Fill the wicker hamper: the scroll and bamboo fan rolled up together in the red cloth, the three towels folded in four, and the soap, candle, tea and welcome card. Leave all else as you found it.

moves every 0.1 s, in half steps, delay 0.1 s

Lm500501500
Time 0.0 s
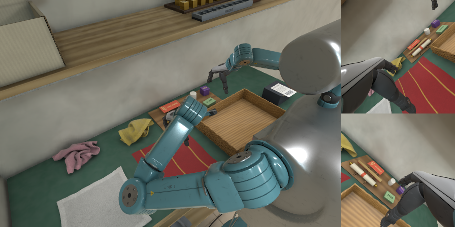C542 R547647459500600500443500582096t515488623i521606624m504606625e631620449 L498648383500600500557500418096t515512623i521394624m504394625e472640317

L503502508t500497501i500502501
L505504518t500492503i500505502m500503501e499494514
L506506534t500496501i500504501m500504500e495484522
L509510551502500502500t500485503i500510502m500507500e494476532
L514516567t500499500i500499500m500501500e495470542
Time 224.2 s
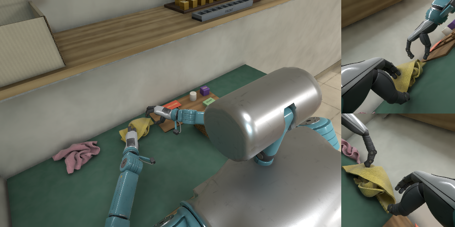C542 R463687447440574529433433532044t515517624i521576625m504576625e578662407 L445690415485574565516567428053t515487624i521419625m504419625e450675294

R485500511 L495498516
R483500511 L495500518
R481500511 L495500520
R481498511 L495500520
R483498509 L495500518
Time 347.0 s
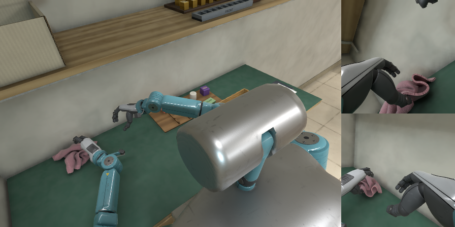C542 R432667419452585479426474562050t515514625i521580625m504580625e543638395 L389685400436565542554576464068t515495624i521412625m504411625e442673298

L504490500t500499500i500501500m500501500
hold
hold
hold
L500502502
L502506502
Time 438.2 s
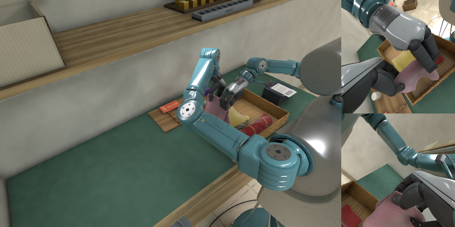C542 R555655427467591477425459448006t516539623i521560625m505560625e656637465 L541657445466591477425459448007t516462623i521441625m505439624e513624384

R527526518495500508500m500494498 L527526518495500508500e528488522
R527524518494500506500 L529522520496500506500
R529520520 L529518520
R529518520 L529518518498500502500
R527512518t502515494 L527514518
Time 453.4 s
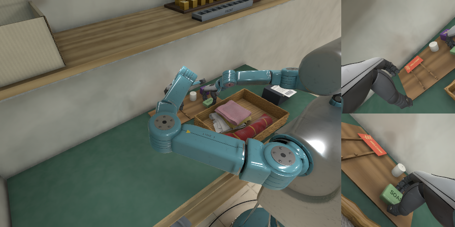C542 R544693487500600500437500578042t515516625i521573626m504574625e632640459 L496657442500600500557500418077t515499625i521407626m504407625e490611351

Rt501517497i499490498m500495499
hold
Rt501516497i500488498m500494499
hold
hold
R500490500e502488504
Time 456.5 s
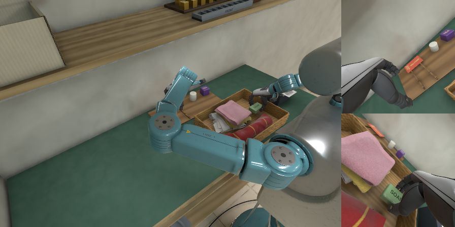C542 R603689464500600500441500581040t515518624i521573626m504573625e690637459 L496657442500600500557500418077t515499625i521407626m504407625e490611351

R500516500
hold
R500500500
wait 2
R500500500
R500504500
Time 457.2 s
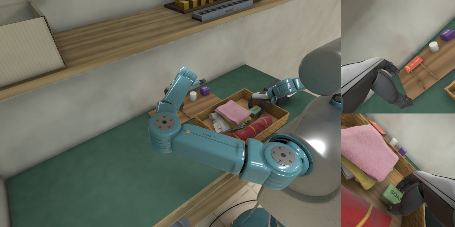C542 R603692464500600500441500581040t515518624i521573626m504573625e690638459 L496657442500600500557500418077t515499625i521407626m504407625e490611351

R500508500
R500510500
R500508500
R500506500t500516497
hold
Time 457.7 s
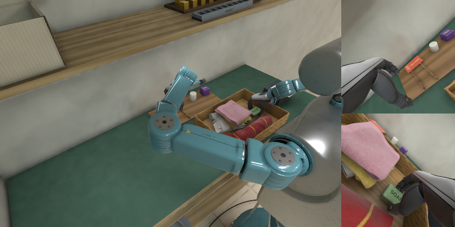C542 R603694464500600500441500581040t515518624i521573626m504573625e690639458 L496657442500600500557500418077t515499625i521407626m504407625e490611351

hold
R500502500
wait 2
R500504500t500508499i500494499m500497499
Rt501500500i500499500m500499500
Rt500499500i500501500m500501500
Rt500499500i500502500m500502500
Rt500499500i500503500m500503500
Rt500498500i500503500m500503500
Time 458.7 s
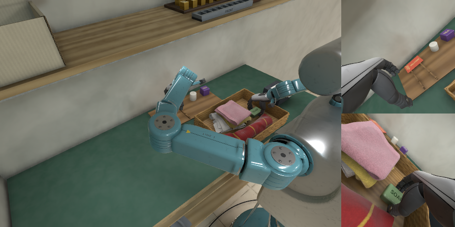C542 R603695464500600500441500581044t515516624i521575626m504575625e690640458 L496657442500600500557500418077t515499625i521407626m504407625e490611351

Rt500495500i500507500m500506500
Rt500497500
Ri500504500
hold
hold
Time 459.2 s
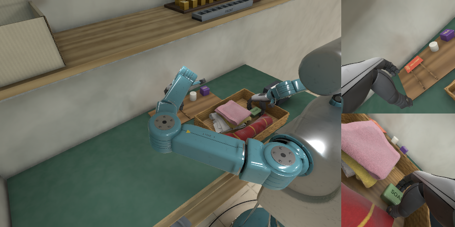C542 R603695464500600500441500581054t515512624i522582626m504581625e690640458 L496657442500600500557500418077t515499625i521407626m504407625e490611351

hold
R500488500
R500474500t500499500m500501500
R498456500e499476508
R496440504t500498500i500502500m500502500
R489424515
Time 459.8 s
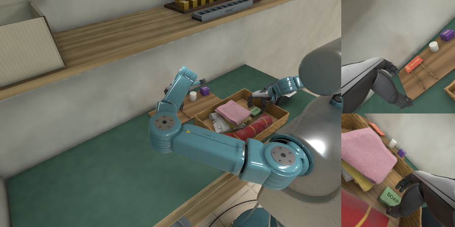C542 R603686464500600500441500581056t515511624i522582626m504582625e690635460 L496657442500600500557500418077t515499625i521407626m504407625e490611351

R477418524500502500500t500498500i500503500m500502500
R464432534m500502500
R455452545500502500500t500498500
R445470554500504500500
R436480558500506500500i500501500m500501500e435488520
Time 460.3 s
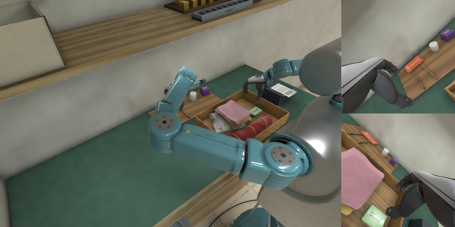C542 R595671472500600500442500582060t515509624i522585626m504584625e683631463 L496657442500600500557500418077t515499625i521407626m504407625e490611351

R428488563500506500500
R424490565500506500500t500499500m500501500
R424496561502508500500 L500500500
R424498557502508502500
R423502553502506502500
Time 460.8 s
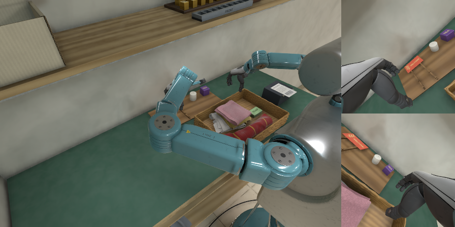C542 R573668490500600499448501585062t515508624i522585626m504585625e659629467 L496657442500600500557500418077t515499625i521407626m504407625e490612351

R423506551502506502500i499501500m500501500
R423512549502506500500
R423516545502506500500i500501500e411494482
R428516539e416492477
R438516530502504502500e426496475
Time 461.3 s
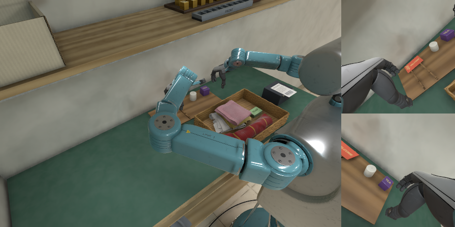C542 R555671501501600499452501588063t515508624i521586626m504586625e640629464 L496657442500600500557500418077t515499625i521407626m504407625e490611351

R455514521
R469512516502502502500
R485506509
hold
hold
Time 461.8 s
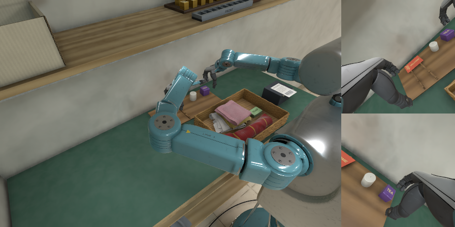C542 R546673505500600500453500588063t515508624i521586626m504586625e627628459 L496657442500600500557500418077t515499625i521407626m504407625e490611351

B501500500
B509500500
B521501500
B529501500
B525500500
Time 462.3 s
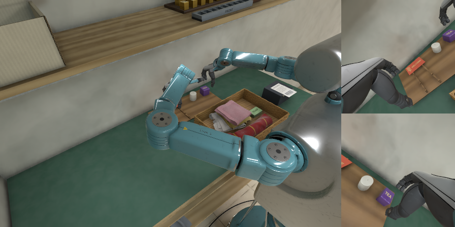C542 R541673511500600500453500588063t515508624i521586626m504586625e622628465 L491657448500600500557500418077t515499625i521407626m504407625e485611357

B512500500
hold
hold
hold
hold
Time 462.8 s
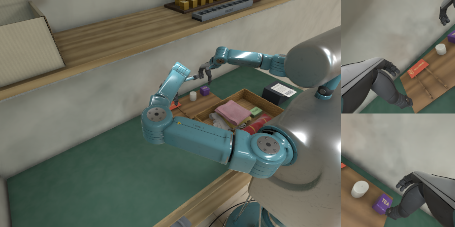C542 R540673513500600500453500588063t515508624i521586626m504586625e621628468 L490657450500600500557500418077t515499625i521407626m504407625e484611359

hold
hold
hold
hold
R500504500
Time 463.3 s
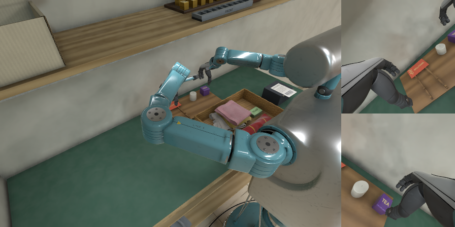C542 R540673514500600500453500588063t515508624i521586626m504586625e621628468 L490657450500600500557500418077t515499625i521407626m504407625e484611359

R500510500t501500500i500501500
R500520500i500499500m500499500
R500526498t500501500i500498500
R500532498500498500500t500504500i500499500
R500538498t500501500i500499500m500498500
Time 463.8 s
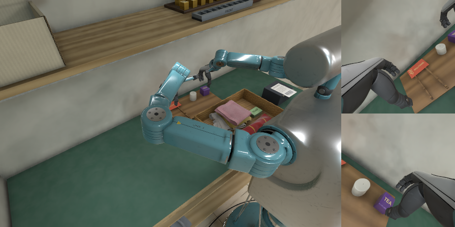C542 R540678513500600500453500588062t515508624i521585626m504586625e621630468 L490657450500600500557500418077t515499625i521407626m504407625e484611359

R500540498t500503500i500499500m500499500
R500540498t500505500i500497500m500498500
R500534500t500501500i500500499m501500500
R502530500t500499500i500499500m500499500
R502520500t500497500
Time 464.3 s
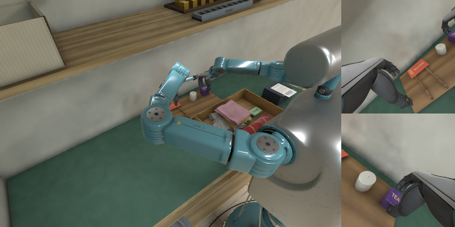C542 R540688513500600500453500588056t515513624i521584625m504584625e620635466 L490657450500600500557500418077t515499625i521407626m504407625e484611359

R500514500
R500508500500498500500
hold
hold
hold
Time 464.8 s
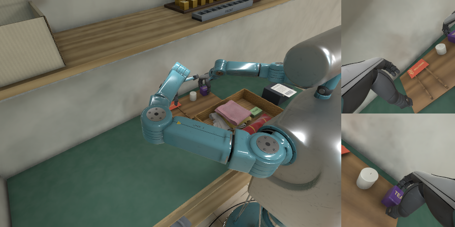C542 R540690513500600500452500588058t515510624i521583626m504584625e620637466 L490657450500600500557500418077t515499625i521407626m504407625e484611359

Rt500505500i500495500m500495500
hold
Rt500505500m500495500
Rt500504500i500495500m500495500
Rt500504500i500495500m500495500
Rt500504500i500494500m500495500
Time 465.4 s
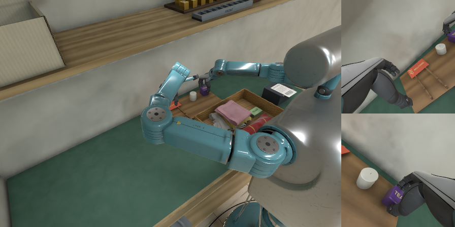C542 R540690513500600500452500588046t515516624i521577626m504577625e620637466 L490657450500600500557500418077t515499625i521407626m504407625e484611359

Rt500504500i500494500m500495500
Rt500501500i500498500m501500500
Rt500505499i500497499m500500499
Rt500508499i500496499
Rt500509499i500495499m500497500
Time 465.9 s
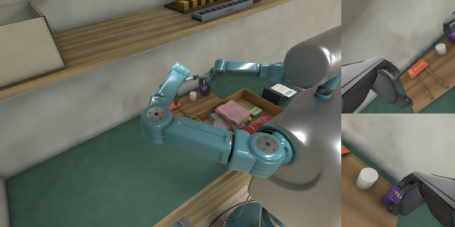C542 R540690513500600500452500588042t515517624i521574626m504575625e620637466 L490657450500600500557500418077t515499625i521407626m504407625e484611359

Rm500497500
Rt501507499
hold
hold
R500490500
R500478500
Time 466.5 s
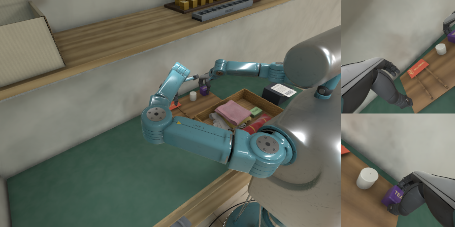C542 R540690513500600500452500588041t515518624i521574626m504574625e620636466 L490657450500600500557500418077t515499625i521407626m504407625e484611359

R502462500
R506452500
R514442495e521470517
R525438488
R543442481500496498500
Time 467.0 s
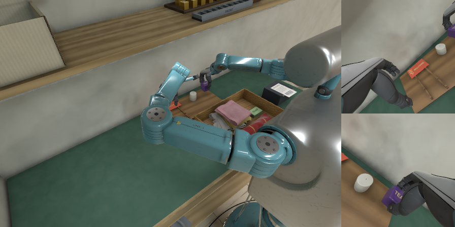C542 R541680513500600500452500588041t515518624i521574626m504574625e623632468 L490657450500600500557500418077t515499625i521407626m504407625e484611359

R556452474498494498500
R562466472498494500500
R562480472500494500500
R564490472
R568494471498496500500
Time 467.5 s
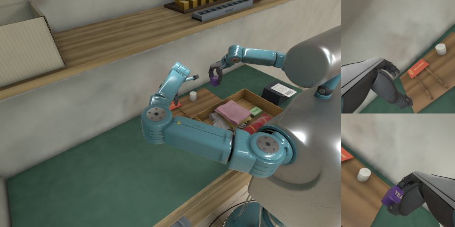C542 R557669506500600501448499585041t515518624i521574626m504574625e644629475 L490657450500600500557500418077t515499625i521407626m504407625e484611359

R570496469498494500500e578496505
R572496467498494498500
R568496465498494498500
R566500464
R565502458500496500500
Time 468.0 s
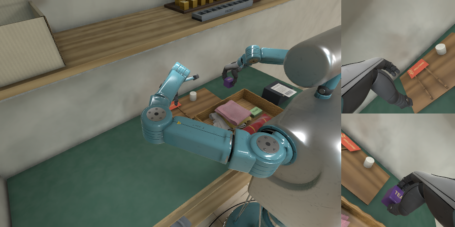C542 R574667498500600500444500583041t515518624i521574626m504574625e660629475 L490657450500600500557500418077t515499625i521407626m504407625e484611359

R567504452500496500500
R565506450
R561510452498498498500
R547516459
R534526466498498500500e537498486
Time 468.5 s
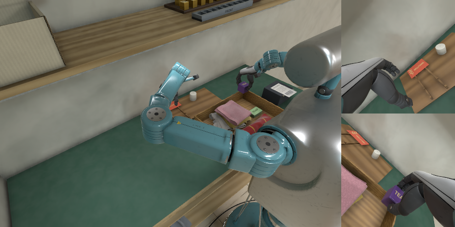C542 R592669485500600500442500581041t515518624i521574626m504574625e681630471 L490657450500600500557500418077t515499625i521407626m504407625e484611359

R521550477
R513568485
R505570492
R502556498
R500540500
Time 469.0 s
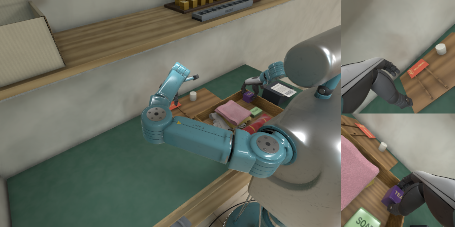C542 R597684480500600500441500581041t515518624i521574626m504574625e685634468 L490657450500600500557500418077t515499625i521407626m504407625e484611359

R500526500
R500514498
hold
R500500500
hold
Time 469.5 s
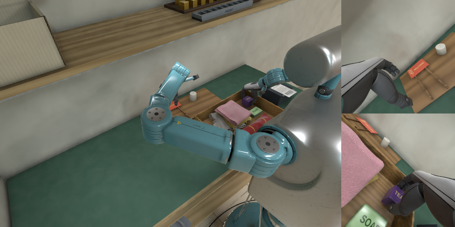C542 R597689480500600500441500581041t515518624i521574626m504574625e685636468 L490657450500600500557500418077t515499625i521407626m504407625e484611359

hold
R500502500
R500504500
R500508500
R500512500
R500512500t502507499m500497499
hold
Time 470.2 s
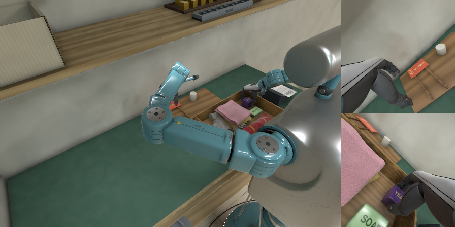C542 R597691480500600499441500581041t516518624i521574626m504574625e685637467 L490657450500600500557500418077t515499625i521407626m504407625e484611359

R500502500
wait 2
Rt500505500i499496500m500498500
Rt500502500i500499500m500499500
Rt500499500i500501500m500501500
Rt500499500i500502500m500502500
Rt500498500i500502500m500502500
Rt500498500i500503500m500503500
Rt500496500i500506500m500505500
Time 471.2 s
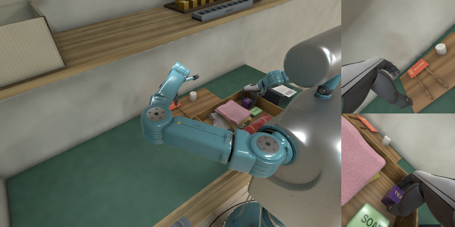C542 R597691480500600500441500581045t516515625i521576626m504576625e685637467 L490657450500600500557500418077t515499625i521407626m504407625e484611359

Rt499497500
Ri500503500m500504500
Rt499500500
hold
Rm500501500
